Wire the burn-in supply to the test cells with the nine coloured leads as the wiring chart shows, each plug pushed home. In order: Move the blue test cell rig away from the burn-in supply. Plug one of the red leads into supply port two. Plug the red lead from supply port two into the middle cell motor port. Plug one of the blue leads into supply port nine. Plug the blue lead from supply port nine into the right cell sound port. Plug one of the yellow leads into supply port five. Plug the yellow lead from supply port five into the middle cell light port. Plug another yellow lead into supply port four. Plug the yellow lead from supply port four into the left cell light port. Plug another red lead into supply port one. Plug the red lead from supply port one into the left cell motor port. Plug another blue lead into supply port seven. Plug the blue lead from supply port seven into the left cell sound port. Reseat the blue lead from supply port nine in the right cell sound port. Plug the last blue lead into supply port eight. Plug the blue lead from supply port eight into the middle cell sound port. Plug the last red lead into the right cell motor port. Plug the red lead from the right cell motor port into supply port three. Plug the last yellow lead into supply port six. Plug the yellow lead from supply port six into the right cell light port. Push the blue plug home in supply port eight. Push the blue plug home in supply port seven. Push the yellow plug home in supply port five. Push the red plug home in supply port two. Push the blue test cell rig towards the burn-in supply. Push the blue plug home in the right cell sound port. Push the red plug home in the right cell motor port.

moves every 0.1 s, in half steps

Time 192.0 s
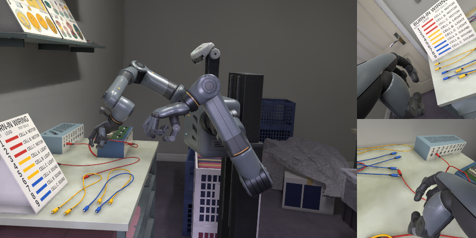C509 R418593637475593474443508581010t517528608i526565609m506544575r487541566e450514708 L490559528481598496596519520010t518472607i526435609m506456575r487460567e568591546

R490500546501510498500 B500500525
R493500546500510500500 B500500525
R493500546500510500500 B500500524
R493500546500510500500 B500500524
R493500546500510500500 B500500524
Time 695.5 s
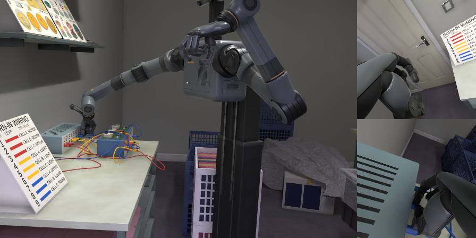C509 R368610777471596496521511597000t515537607i525557610m506545564r486543557e452516748 L513500521482598493592519535010t518472607i526435609m506456575r487460567e591531551

R497500493i500501500 L498500499
R498500496t499497500i500501500 L496500499
Rt499497500i500501499
Rt499495500i500502499
R499502497i500502499
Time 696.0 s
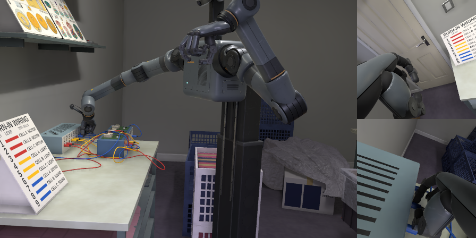C509 R368610777471596495520511597002t514535606i525561610m506545564r486543557e452515748 L513500521482598493592519535010t518472607i526435609m506456575r487460567e591530551

Rt500495501i500502500
hold
R498500499t500496500
R498486499
R506470499t500495500i500503500m500499502r500499502 L500500500
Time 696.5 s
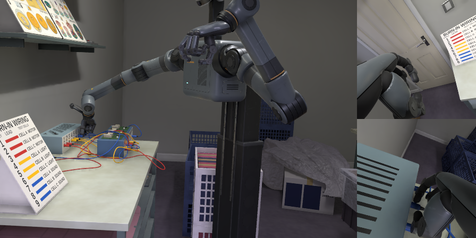C509 R368608776471596495520511597007t514530606i525562610m506545564r486543557e452514749 L513500521482598493592519535010t518472607i526435609m506456575r487460567e591530551

R528464502t502496501m500500506r500499505
R552470502t502498501i500503499m500498507r500497507
R557476502t502500501i500501499m500499507r500498506
R549482502m500500505r500499505
R529490500t501500500m500501504
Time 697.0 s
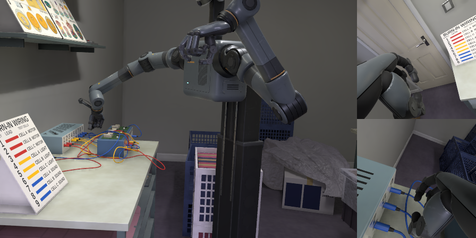C509 R381601777471596496520510597010t516528608i526565609m506543573r487540565e460502759 L513500521482598493592519535010t518472607i526435609m506456575r487460567e591530550

Rt501500500
R498500499r500500501
L500500500
R499494497r500500501
R501470498501504503500
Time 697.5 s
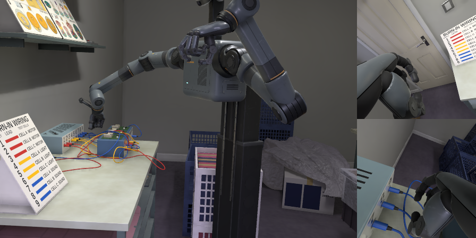C509 R381600776471596496520511597011t517527607i526565609m506544575r487540567e461501760 L513500521482598493592519535010t518472607i526435609m506456575r487460567e591531551

R501440496504508505500
R503410485505512506500
R501396467505512506500
R495412433504506505500
R488438400
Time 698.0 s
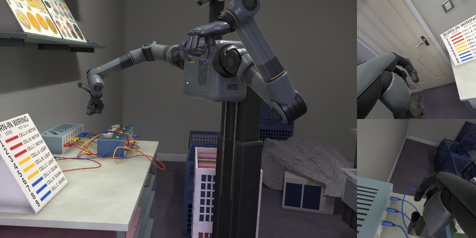C509 R381577765466594502527508596011t517527607i526565609m506544575r487540567e463488762 L513500521482598493592519535010t518472607i526435609m506456575r487460567e591531551

R484458382502498501500
R484468375500494500500
R484474375500494500500
R484474375500494500500
R482484374500494500500 L500500500
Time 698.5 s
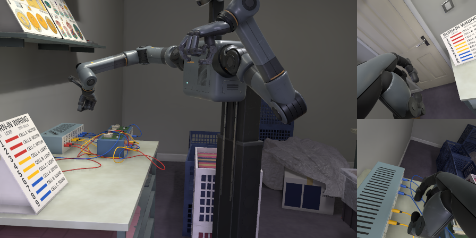C509 R376568728465594500522508597011t517527607i526565609m506544575r487540567e453495753 L513500521482598493592519535010t518472607i526435609m506456575r487460567e591530551

R478496373500494500500
R473514377
R469530379500496500500
R465544384
R466554390500498500500
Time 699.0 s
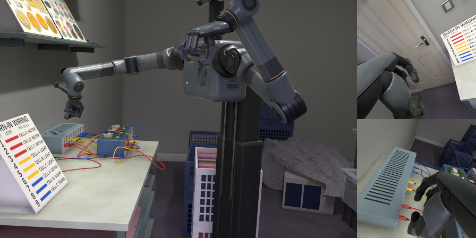C509 R369576699466594500520508598011t517527607i526565609m506544575r487540567e442506736 L513500521482598493592519535010t518472607i526435609m506456575r487460567e591530551

R467562395500496500500
R469570404500492500500
R478578429500484500500
R488588453500478500500
R496592478500472500500
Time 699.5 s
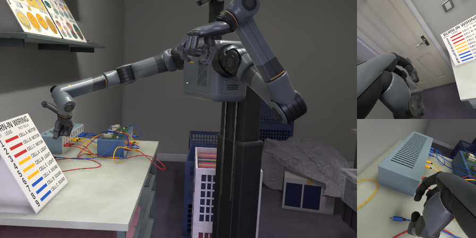C509 R363597678467594496507507600011t517527607i526565609m506544575r487540567e437518711 L513500520482598494592519535010t518472607i526435609m506456575r487460567e591530551

R501594491500470500500
R504582501498474499500
R504562501498480499500
R502534501499488502500
hold
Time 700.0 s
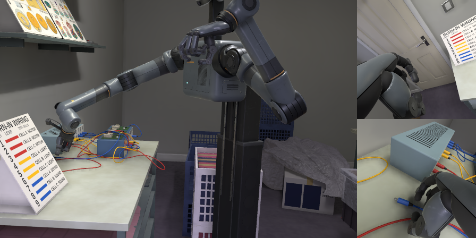C509 R363613677469594490489507599011t517527607i526565609m506544575r487540567e439525708 L513500520482598494592519535010t518472607i526435609m506456575r487460567e591530551

R501500503
hold
R500500500
hold
R492504502500496500500 L501500498
R480510508501490498500 L500500500
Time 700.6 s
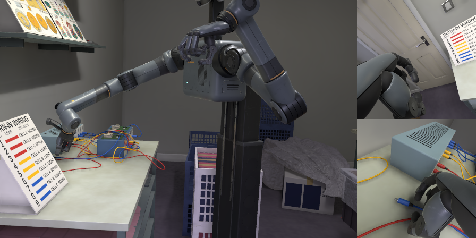C509 R363613678469594489488507599011t517527607i526565609m506544575r487540567e439525708 L513500520482598493592519535010t518472607i526435609m506456575r487460567e591531551

R473516511501484498500
R474520509500484500500
R481522506500488500500
R491522503
R497516501500498500500
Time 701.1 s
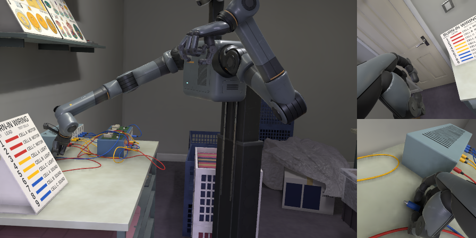C509 R357619679471595486477507597011t517527607i526565609m506544575r487540567e440527704 L513500521482598493592519535010t518472607i526435609m506456575r487460567e591531551

hold
hold
hold
Rt500504500i500495500
hold
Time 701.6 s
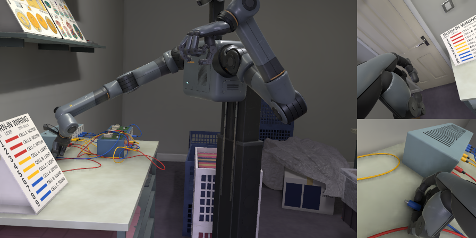C509 R357619679471595486476507597010t517528607i526564609m506544575r487540567e440527703 L513500521482598493592519535010t518472607i526435609m506456575r487460567e591530551

hold
Ri500495500
Rt500501501
Rt500501501i500496501
Rt500498500i500500501
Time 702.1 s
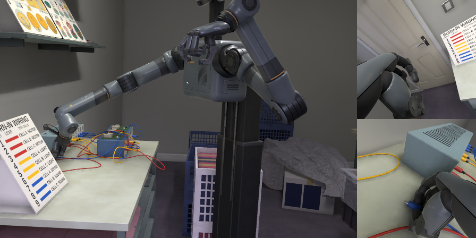C509 R357619679471595486476507597003t518532607i525558609m506544575r487540567e440527703 L513500520482598494592519535010t518472607i526435609m506456575r487460567e591531551

Rt500500499i500499499m500500499r500500499
Rt500502499i500497498m500500497r500500497
hold
Rt500503500i500497499m500500497r500500497
Rt500503500i500497499m500500497r500500497
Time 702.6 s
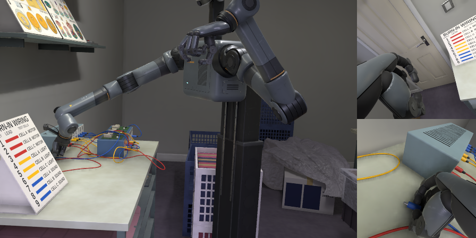C509 R357619679471595486476507597002t518532606i525556608m506544572r487540564e440527703 L513500520482598494592519535010t518472607i526435609m506456575r487460567e591531551

Rm500500497r500500497
Rt500503500i500497499m500500497r500500497
hold
Rt501506498i500494497m500500497r500501498
Rt501511496i499490494
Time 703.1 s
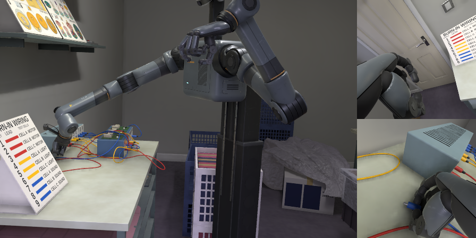C509 R357619679471595486476507597001t518533607i525556608m506544568r487540560e440527703 L513500520482598494592519535010t518472607i526435609m506456575r487460567e591530551

Rt501512495i499489493m500500497r500501498
R502502501i499489494m500501498r500501498
R502496501t502511496i499489494m500501498
R502488501t503511496
R500472500t503510496i499490494m500500499r500501499
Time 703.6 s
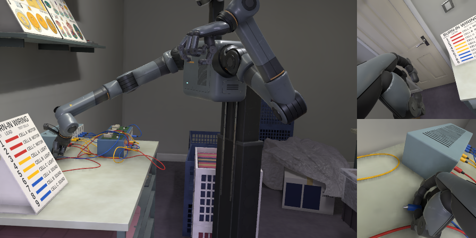C509 R357618679471595486476507597000t515535606i525554608m506545564r487542558e440526704 L513500520482598494592519535010t518472607i526435609m506456575r487460567e591531551

R500456500500502500500t503506498i499494497m500500499
R506440499499512502500t503504499i500495498r500501499
R517424497499528504500t503505498i500494497
R526408494498540506500t503507497i500493495 L503500499
R535394495498546506500t503509497i500492495
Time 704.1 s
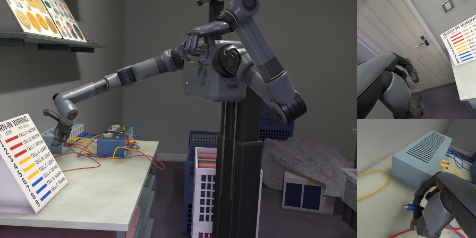C509 R360600679466594491494507600000t516534607i525554609m506545563r486543556e437519712 L513500521482598493592519535010t518472607i526435609m506456575r487460567e591531551

R546392507499542504500t503510496i499491494e496466538
R558396525499534504500t503511495i499490494 L499498502
R568408542499524504500t503512494i499488492
R576418555499514502500 L501498503
R582426561500508500500t504513494i499487492
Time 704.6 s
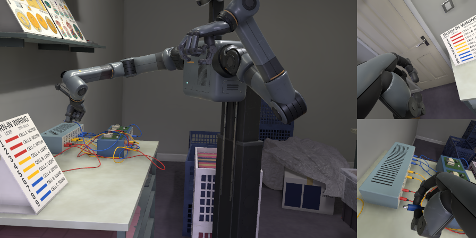C509 R377573687460592500520509597000t515535607i525554609m506545563r486543556e439508730 L513500521482598494592519535010t518472607i526435609m506456575r487460567e591530550

R584428562499504502500
R585430560501504503500
R585432563
R587442564500504500500
R594458569
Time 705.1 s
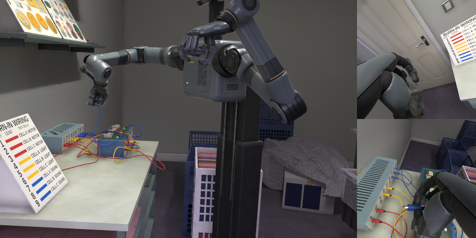C509 R400555704457591501523510597000t515535607i525554609m506545563r486543556e453491753 L513500520482598494592519535010t518472607i526435609m506456575r487460567e591530550

R597480571499504497500 L502500501
R599502575
R599516575501504496500 L500500500
R598526572501504496500
R597530571501504496500
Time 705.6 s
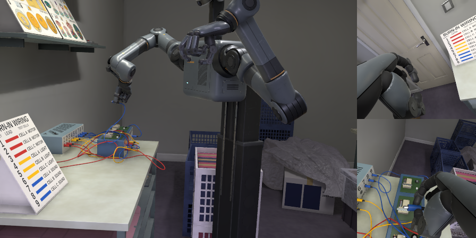C509 R427556724459591502526509596000t515535607i525554609m506545563r486543556e474466762 L513500521482598494592519535010t518472607i526435609m506456575r487460567e591531551

R597532571501504496500
R582530561501504496500
R552524541e522462481
R530520528e492460466
R521520522t504511495i499489493e473454448
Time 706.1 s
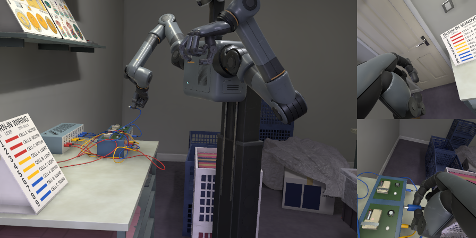C509 R446564738461592503529509595000t515535607i525554609m506545563r486543556e484451757 L513500521482598493592519535010t518472607i526435609m506456575r487460567e591530551

R524522519499500497500t504512495e464458439
R526522518t505513494i499488492e464468439
R531538526499500497500e458498466
R537572538501500496500e454556522
R538598543499500494500
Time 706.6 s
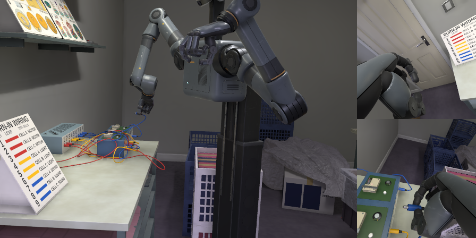C509 R454575745463593504529508595000t515535607i525554609m506545563r486543556e473450748 L513500520482598494592519535010t518472607i526435609m506456575r487460567e591531551

R530608538496494492500
R519604525491488492500
R509594511487482494500
R504580501486478493500
R501566498486478493500
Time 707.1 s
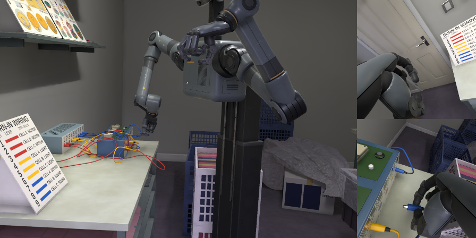C509 R458601750470595490517516597000t515535607i525554609m506545563r486543556e473475765 L513500521482598494592519535010t518472607i526435609m506456575r487460567e591531550

R498546499489484495500
R499522502
hold
hold
hold
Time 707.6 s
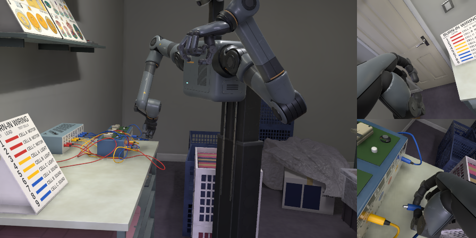C509 R458607749473595483511520597000t515535607i525554609m506545563r486543556e474479767 L513500521482598493592519535010t518472607i526435609m506456575r487460567e591531550

hold
Rt503511495i499489493
Rt503507497i500493495
Rt503506498i500494496
hold
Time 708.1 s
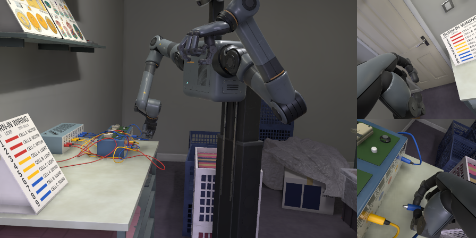C509 R458607749473595483511520597000t516534607i525554609m506545563r486543556e474479767 L513500521482598493592519535010t518472607i526435609m506456575r487460567e591531550

Rt502506498
Rt502507497i500493496
R490504500499506502500t502510495i499490494
R480508501499514504500
R473512501498522506500
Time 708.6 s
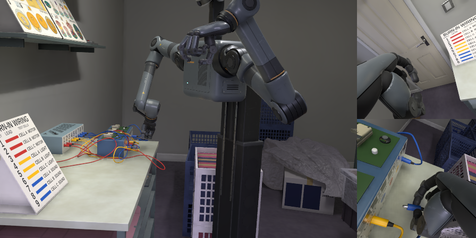C509 R456608749471594484516521597000t516534607i525554609m506545563r486543556e475481768 L513500521482598494592519535010t518472607i526435609m506456575r487460567e591531550

R467514502498526506500
R466510501499520504500t503511495i499489493
R471504500t504513494i499487492
R481500499499502502500t503510496i499490494
hold
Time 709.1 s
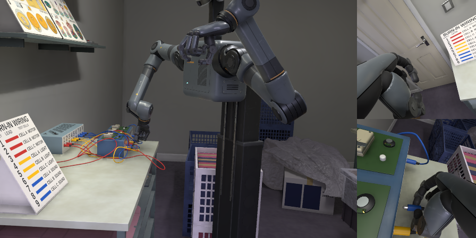C509 R448610750466593488529522593000t515534607i525554609m506545563r486543556e475486769 L513500521482598494592519535010t518472607i526435609m506456575r487460567e591531550

hold
hold
hold
R500502500502504501500
R497504501501508503500
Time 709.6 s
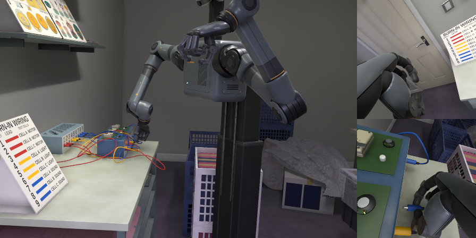C509 R448611750465593489530522593000t515534607i525554609m506545563r486543556e475487769 L513500521482598494592519535010t518472607i526435609m506456575r487460567e591531550

R494504501500512507500
R493504500502514508500
R488502499501510506500
R484500499t504511495i499489493
R488500497t505513494i499488492
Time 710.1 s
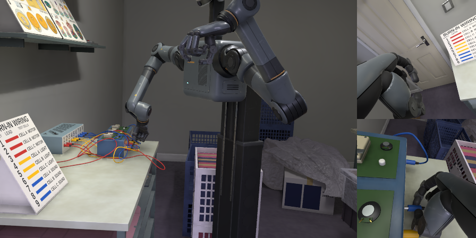C509 R445611750460591492536524590000t514535607i525554609m506545563r486543556e476489770 L513500521482598493592519535010t518472607i526435609m506456575r487460567e591531550

R491500496t505510495i499489493 L498500499
Rt505512494i499487491
Rt506514493i499486490
Rt506517491i499483488
R491498496498498492500t507519490i499481486
R489496495497498486500t507520489i499481485
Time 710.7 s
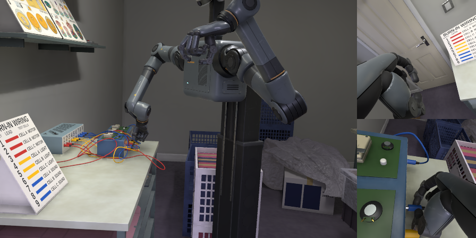C509 R445611750462592492537523590000t514536607i525554609m506545563r486543556e476489770 L513500521482598493592519535010t518472607i526435609m506456575r487460567e591531550

R486496495500498490500
R485498494
R478498493
R471498492
R472498491 L497502498
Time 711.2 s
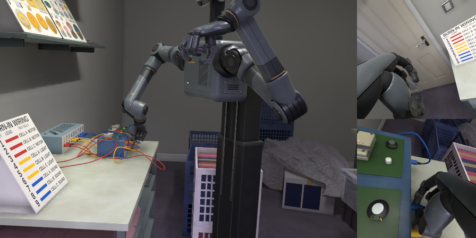C509 R444611750467594492538521590000t513537606i525555609m506545563r486543556e476490770 L513500521482598493592519535010t518472607i526435609m506456575r487460567e591530550

R477498491
R483498496 L495502497
R491500499t506513493i499484490
R491500499t502505498i499494497
Rt500499500i500501500
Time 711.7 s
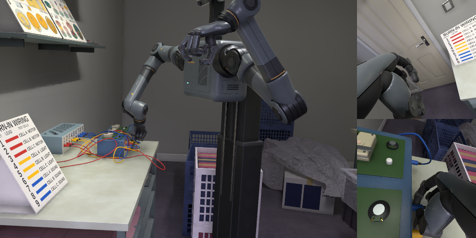C509 R444611750467594492537521590000t512538606i525555609m506545563r486543556e475489769 L513500520482598493592519535010t518472607i526435609m506456575r487460567e591531551

R492500497i500501500 L497500501
R493500500t501498500i500501500 L494500501
Rt501497500i500502499 L494500501
Rt500495501i500503500
Rt500495501i500504500
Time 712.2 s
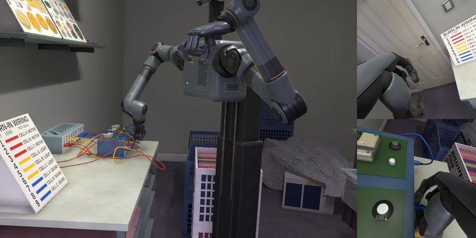C509 R443610750466594491537522590000t512535606i525558609m506545563r486543556e475489769 L513500520482598494592519535010t518472607i526435609m506456575r487460567e591531551

Rt500495501i500502500
Rt500495501
R499500497t500495500
R499488497
R504476498t501493501i500504500m500499503r500499502
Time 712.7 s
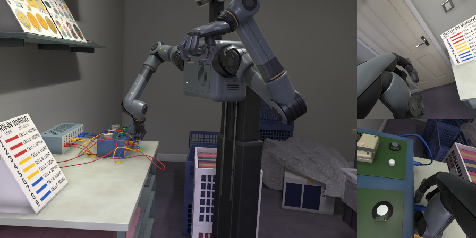C509 R443609750466594491537522590006t512530606i525560609m506545563r486543556e475487769 L513500521482598493592519535010t518472607i526435609m506456575r487460567e591531550

R517474500t503496501i500505500m500500506r500499505
R533478501t504499501m500500507r500499505
R549480502m500500506r500499505
R558480501t502501501m500500505r500499505
R553484500m500499504r500499505
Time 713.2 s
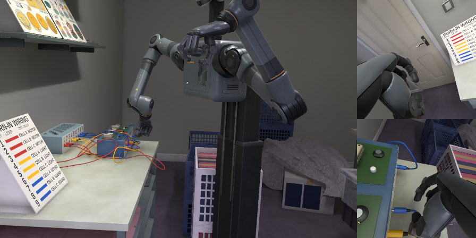C509 R453603750466594491537522590011t516527607i526565609m506544572r487541563e473477765 L513500521482598493592519535010t518472607i526435609m506456575r487460567e591530550

R539490500t501500500
R522494500m500500502
Rm500500501
hold
hold
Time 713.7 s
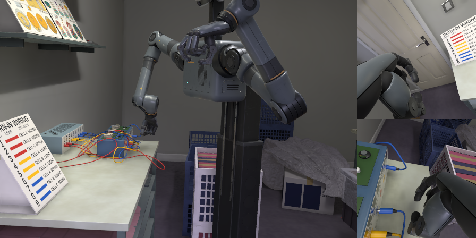C509 R459601750467594491537521590011t517528607i526565609m506544575r487541566e473474764 L513500521482598493592519535010t518472607i526435609m506456575r487460567e591530550

R484504499500492500500t501501500i500498499
R470508499498484499500t501503499i500496498m500500498r500500498
R460510499499478497500t500501500i500498499m500500501r500499500
R455510498499476497500i500500501m500500501
R460514499501480498500m500500501r500500501
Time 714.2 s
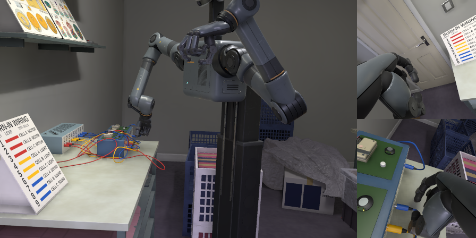C509 R449604749470594485522522595008t517529607i525563609m506544575r487540566e473476765 L513500520482598494592519535010t518472607i526435609m506456575r487460567e591530550

R471518500501486498500
R484520499500492500500i500501500
R493520500
R497520501
R500520500
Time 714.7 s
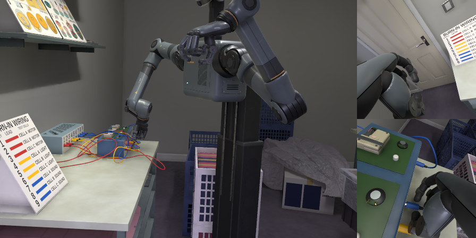C509 R446609749471594484517521596009t517529607i526564609m506544575r487540566e475483768 L513500520482598494592519535010t518472607i526435609m506456575r487460567e591531550

R500512500
hold
hold
Rt500503500i500497500
Rt500505500i499495500
Ri499495500
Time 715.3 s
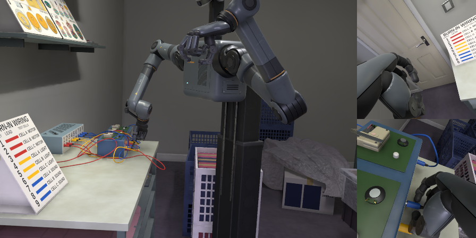C509 R446610749471594484517521596006t517530607i525562609m506544575r487540566e475485769 L513500520482598494592519535010t518472607i526435609m506456575r487460567e591530550

Ri499495500
Ri499494499
Rt500502500
Rt500498500i500499499
Rt501506497i499493496m500500498r500500499
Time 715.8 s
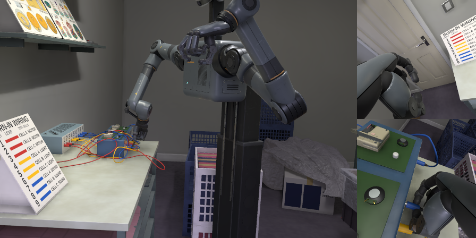C509 R446610749471594484517521596001t517533608i525557609m506544575r487540566e475485769 L513500521482598493592519535010t518472607i526435609m506456575r487460567e591531550

Rt502514492i499487491m500500497r500500497
Rt504520489i499482487
Rt503518490i499483488m500500497r500500497
R499500497t504518490i499481487m500500497r500500497
Rt504518491m500500497
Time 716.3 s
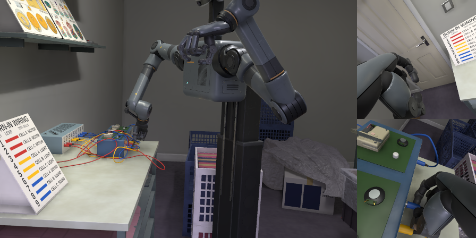C509 R446611749471594484517521596000t517536606i525556608m506544571r487541563e475486769 L513500521482598493592519535010t518472607i526435609m506456575r487460567e591531550

Rm500500497r500500497
Rm500500497r500500497
L501500498
R496496495m500500497r500501497
R495496494
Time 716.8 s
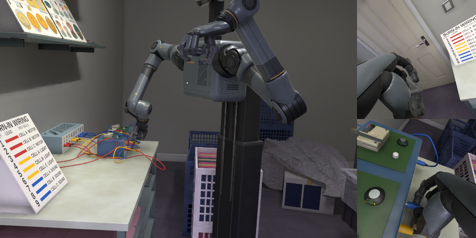C509 R446611749471594484517521596000t516536607i525556609m506544567r487541558e475485769 L513500521482598493592519535010t518472607i526435609m506456575r487460567e591530550

R491496492
R487496491m500501498r500501499
L499502497
R488496492
R488496492
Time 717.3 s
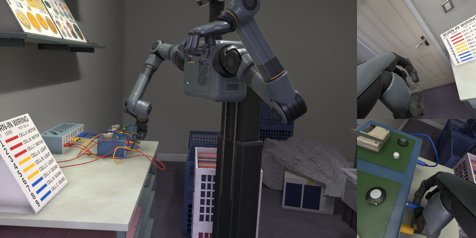C509 R446610749472595484518521596000t516537606i525556609m506545564r486542557e475486769 L513500521482598493592519535010t518472607i526435609m506456575r487460567e591531550

hold
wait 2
R487494494
R478494493
R472496491
R472496491
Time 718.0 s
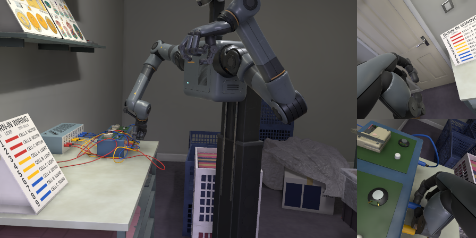C509 R445610749472595485518521596000t515537606i525556609m506545564r486542557e475486769 L513500521482598493592519535010t518472607i526435609m506456575r487460567e591531550

hold
R475494490
R476492489
hold
hold
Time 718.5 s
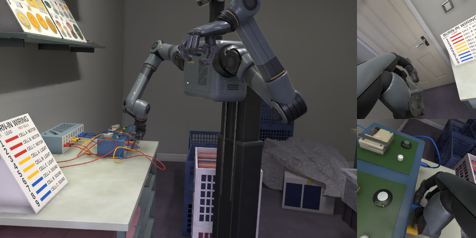C509 R444610749472595485518521596000t515537606i525557610m506545564r486542557e475486769 L513500521482598493592519535010t518472607i526435609m506456575r487460567e591531550

R482498490
R483502493
hold
R481502492
R481500492
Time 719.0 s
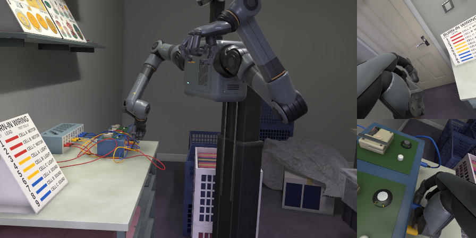C509 R444610749471595485518521596000t515537606i525557609m506545564r486542557e475486769 L514500521482598493592519535010t518472607i526435609m506456575r487460567e591531551

R484498491
R491498496 L494502498
R498498499t504512494i499484490
R498498499t501504498i499494497
Rt500499500i500501500 L498500499
